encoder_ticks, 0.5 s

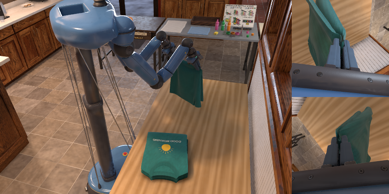R joints -12 28 105 -6 -108 -102, 628 -122 1196, 44 -1 -90, -84 -35 -41, 8. L joints -20 19 121 -9 -112 -56, 551 85 1198, 49 -1 -87, 82 34 45, 9. Torso joints 843. Base. Camera -250 -1379 2034, 29 76 -58, 92 -38 -4
1910,2370,3245,1976,818,891,8,1826,2260,3426,1940,778,1409,9,843,0,0,2048

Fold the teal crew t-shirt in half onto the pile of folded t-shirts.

1915,2353,3287,1979,810,999,7,1848,2304,3370,1948,789,1282,7,843,0,0,2048
